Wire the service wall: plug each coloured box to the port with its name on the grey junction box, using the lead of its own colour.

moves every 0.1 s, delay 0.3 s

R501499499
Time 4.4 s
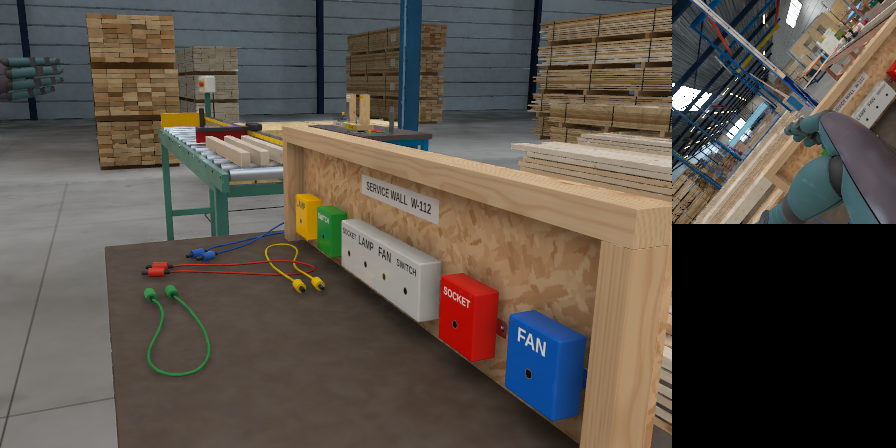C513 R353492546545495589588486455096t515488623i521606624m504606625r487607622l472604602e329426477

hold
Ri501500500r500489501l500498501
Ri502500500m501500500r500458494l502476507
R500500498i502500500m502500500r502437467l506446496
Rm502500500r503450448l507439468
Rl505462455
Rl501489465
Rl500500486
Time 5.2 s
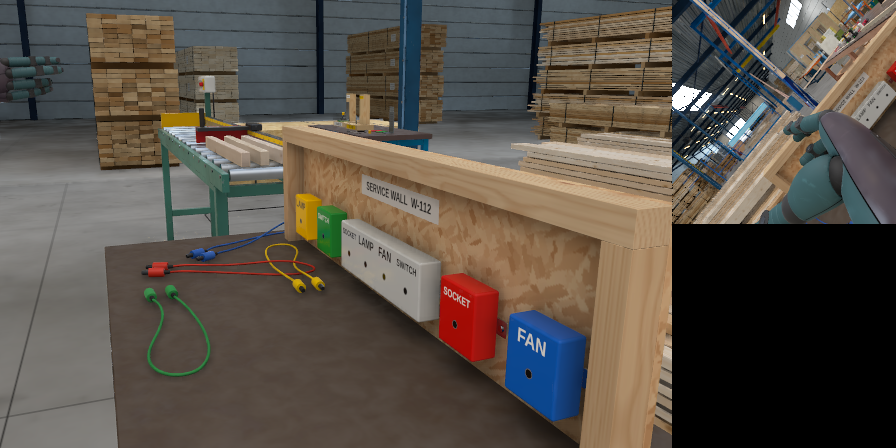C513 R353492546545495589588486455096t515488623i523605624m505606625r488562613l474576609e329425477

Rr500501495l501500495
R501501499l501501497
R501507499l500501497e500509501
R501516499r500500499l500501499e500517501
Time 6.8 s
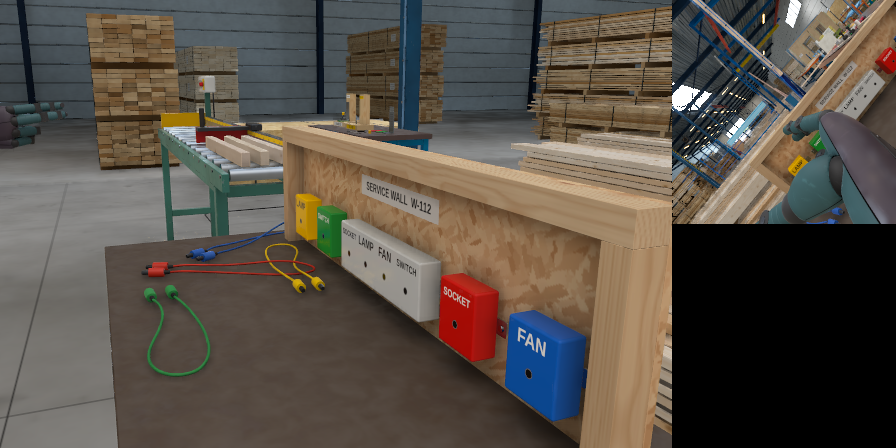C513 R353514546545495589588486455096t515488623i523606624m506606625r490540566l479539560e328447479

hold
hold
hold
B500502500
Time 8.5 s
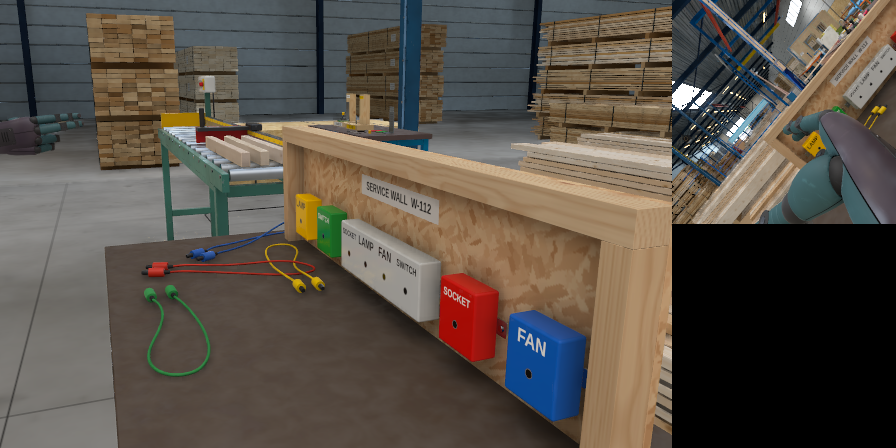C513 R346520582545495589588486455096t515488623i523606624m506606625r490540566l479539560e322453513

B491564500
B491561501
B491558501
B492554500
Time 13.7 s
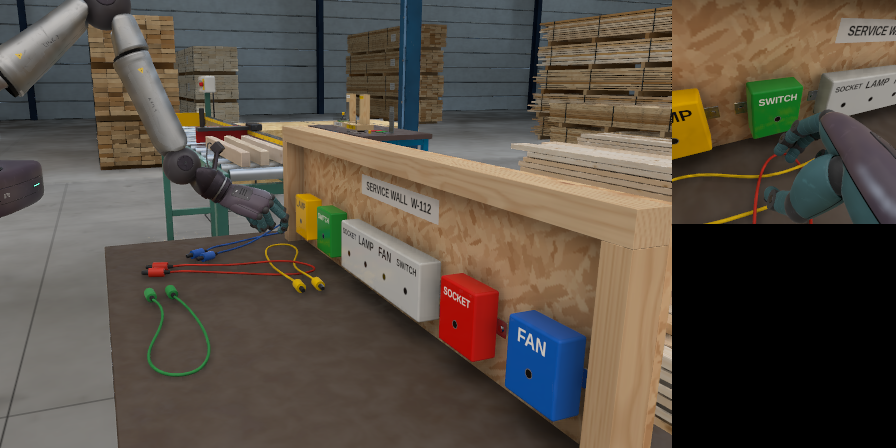C513 R464578571528584547594486469035t515522624i524571625m506572625r490540566l479539560e385462562

hold
R499499499
hold
hold
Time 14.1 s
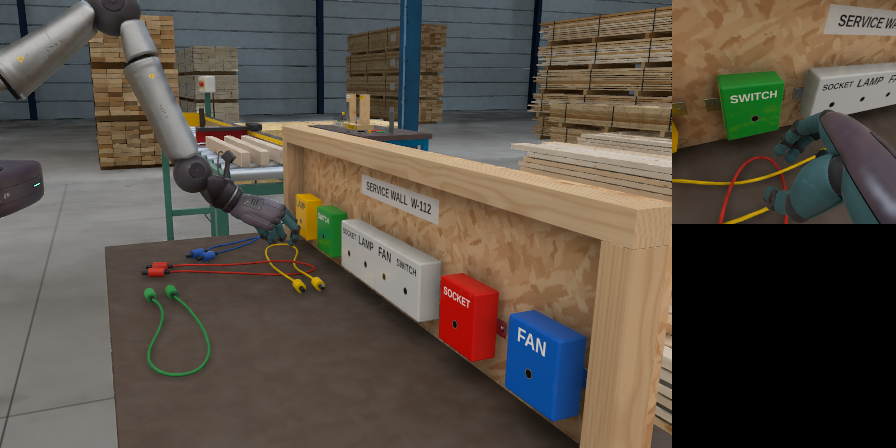C513 R468581565527585546594486469035t515522624i524571625m506572625r490540566l479539560e389464558

hold
R499498498
R498498498
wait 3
R506508508500495500500e507511502
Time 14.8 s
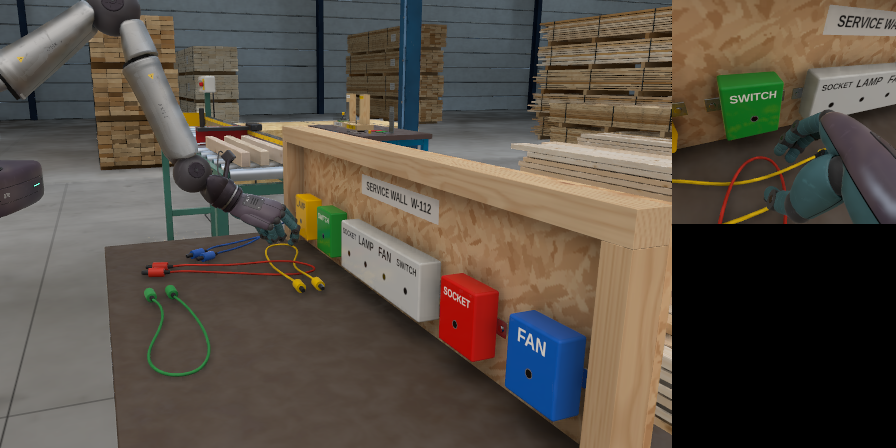C513 R468581565527585545594486469035t515522624i524571625m506572625r490540566l479539560e389464558

R512518517500491500500e515521499
R516529521500487500500e522531496
R514534518500487500500e524534492
R509532512500490500500
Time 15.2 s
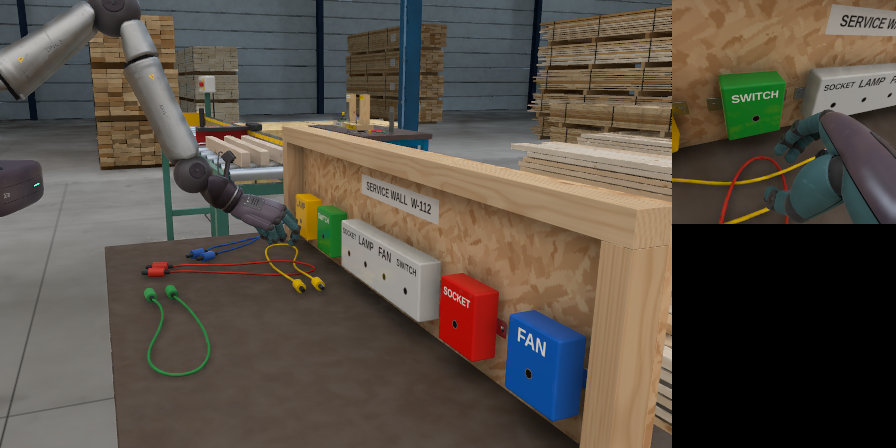C513 R469583567525585547595486474035t515522624i524571625m506572625r490540566l479539560e391466558

R504525506
R494515501
R485507496
R474501492
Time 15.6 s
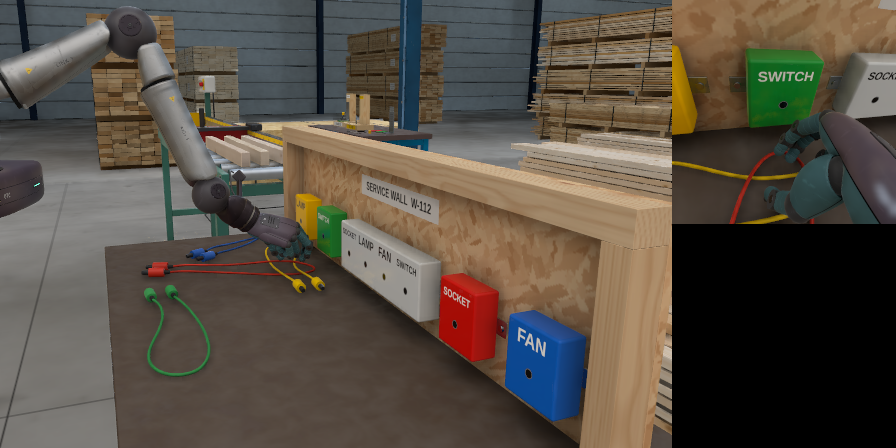C513 R473593573519585549598487485035t515522624i524571625m506572625r490540566l479539560e397475556

R467499489
R463499488
R462499488e494494506
R462500488
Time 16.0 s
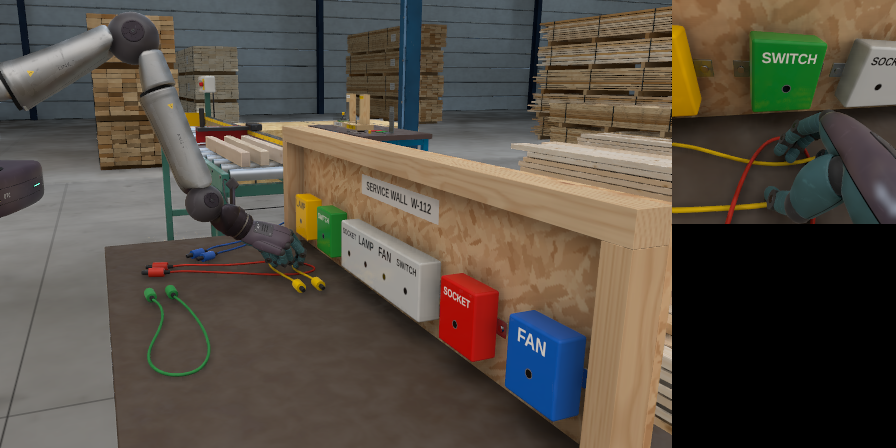C513 R468596571519585549598486486035t515522624i524571625m506572625r490540566l479539560e397477557

R462499488
R461499487
R462499488
R465500489
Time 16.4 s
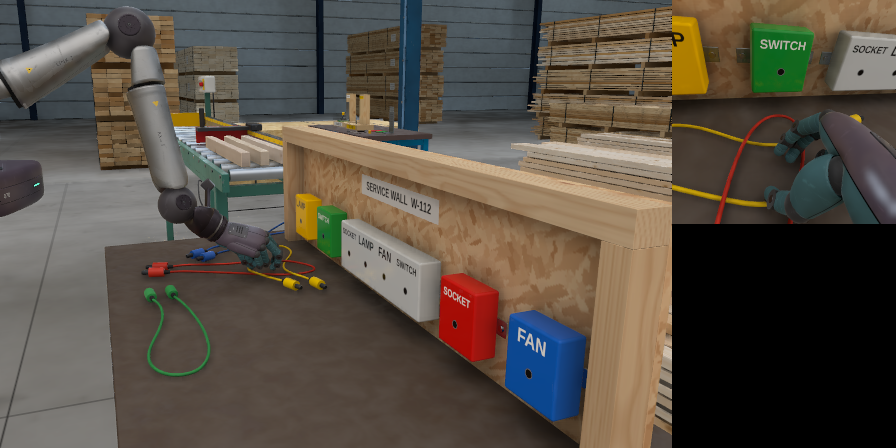C513 R455596567519585549598486486035t515522624i524571625m506572625r490540566l479539560e395475559

R471498490
R483489491500501500500e494491501
R493479492500502500500t499499500
R500477493500508499500
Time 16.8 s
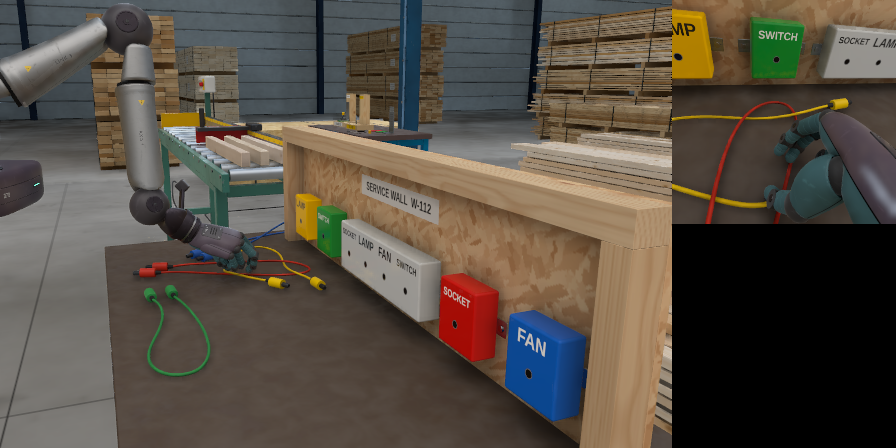C513 R441596563519585549598486486034t516523624i524571625m506572625r490540566l479539560e394473559

R502483494500513500500
R501491496500512500500
R500496498
hold
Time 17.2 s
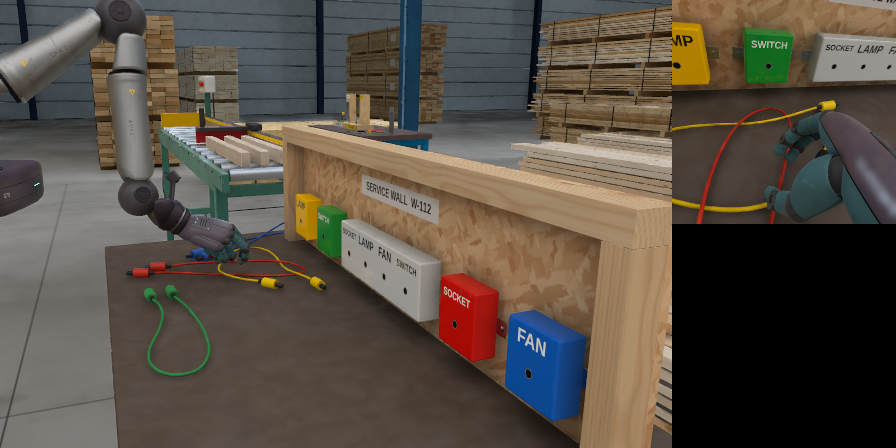C513 R440590561522585548597486480035t515522624i524571625m506572625r490540566l479539560e391468559

hold
hold
R508496502501505500500t500504500i500496500m500496500
R517494504502510501500
R524492507504515501500t500504500i500495500m500496500
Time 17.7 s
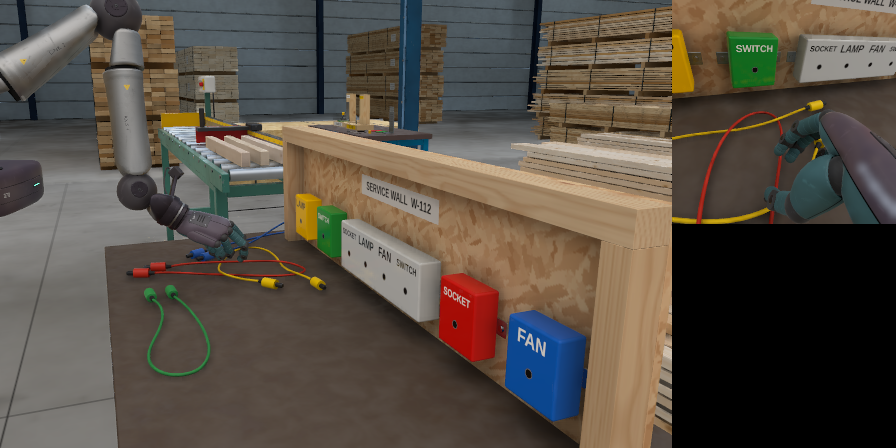C513 R441589560526585546595486472035t515522624i524571625m506572625r490540566l479539560e389466561

R527492508504518502500t500504500i500495500m500496500
R528493508504521502500i500495500m500496500
R528495508504521502500t500504500i500495500m500496500e485504524
R527497508505521501500t500504500i500495500m500496500
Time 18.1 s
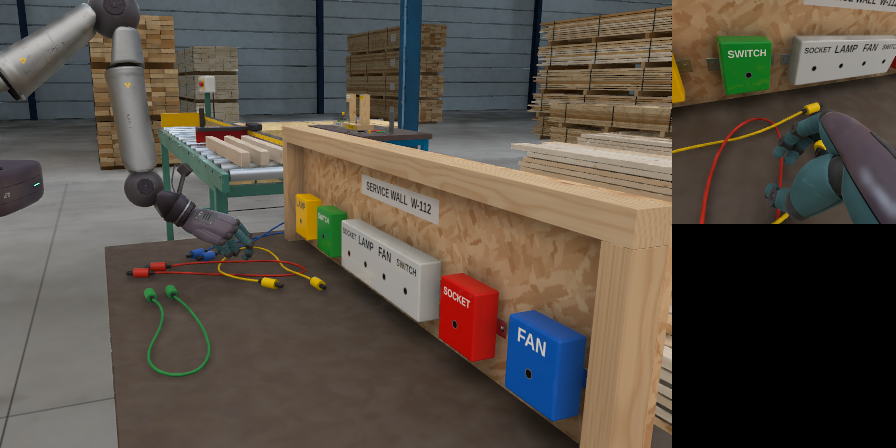C513 R447587562530584545591488461026t515526624i524567625m506568625r490540566l479539560e386464563

R527499508505521500500t500504500i500495500m500496500
R528501508505522500500t500504500i500495500m500496500
R527504508504522500500t500504500m500496500
R526507507504521500500t500504500m500496500
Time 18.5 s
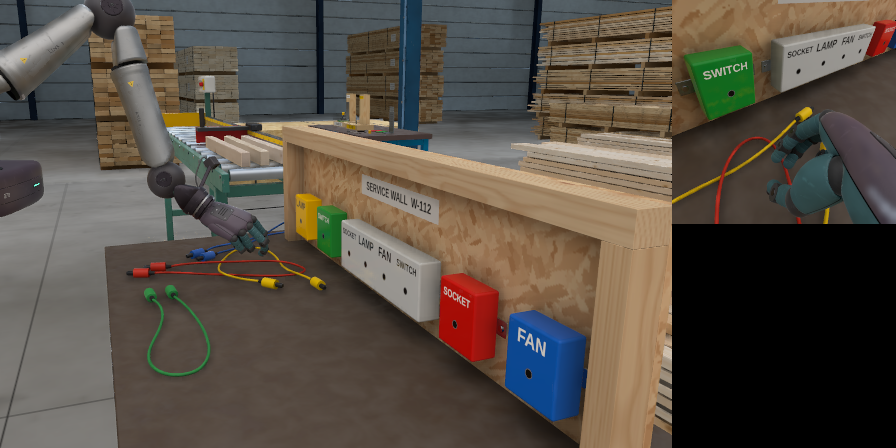C513 R456586564538583541581492442017t515530624i524561625m506563625r490540566l479539560e383465569

R523510506504520500500t500504500m500497500e466557559
R520509508504516499500t500503499i499497499m500499499l500500499e471554548
R515508509504512498500t500501500i500499500m500499500e486537526
R512509507504510498500t500503499i500498499m500498499e507513500
